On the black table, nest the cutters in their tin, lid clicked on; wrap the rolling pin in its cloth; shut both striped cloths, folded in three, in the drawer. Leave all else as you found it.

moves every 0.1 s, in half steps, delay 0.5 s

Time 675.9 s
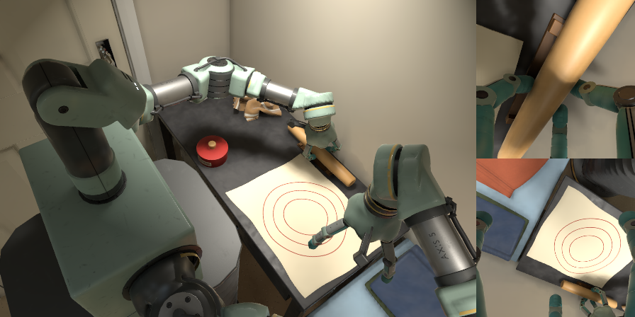C553 R556661321500600500445500584142t500418647i571541647m429541647e569618254 L566716423525595517491485598035t500525644i528482646m483497641e483653432

Lt500493498i479516491
Lt500494498i480516491m509492499
L496494499m509491499
L496490499
L496484499i481516492m508490499
L496478499
L496472499t501496499i481516492m507490500
L497470498t500496498i480512492m505499498
L497470498i480511493m504500499
L497474498t500497499i481510494m503499499
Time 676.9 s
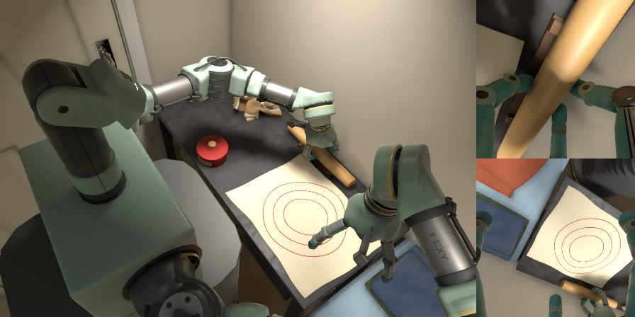C553 R556661321500600500445500584142t500418647i571541647m429541647e569618254 L566716423525595517491485598035t500525644i529482647m483495642e483653432

L496478499
Lm505497499
L497488501i484512494
hold
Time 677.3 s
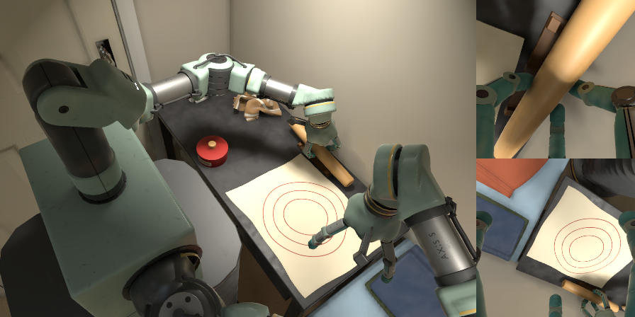C553 R556661321500600500445500584142t500418647i571541647m429541647e569618254 L565713423525595517491485598036t500524644i531483647m484493643e483651433

Lt500497499i485511494m504496499
Lt500498499
Li486511495
hold
